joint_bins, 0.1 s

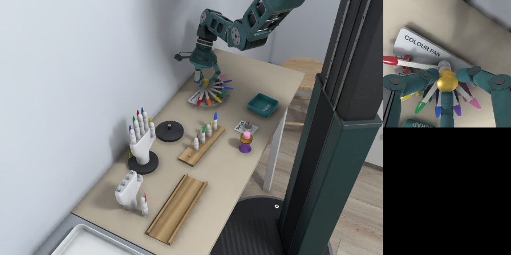R joints 71 27 52 26 -99 54, 245 -384 68, -8 -11 -99, -57 -81 14, 28, tips 0 -21 153, 20 11 152, -20 12 153. Torso joints 820. Base. Camera 395 846 997, -6 -72 -69, -100 8 0

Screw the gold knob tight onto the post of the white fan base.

128 128 128 128 128 128 62 128 126 128 130 129 128 127 129 128 128 128 128 128
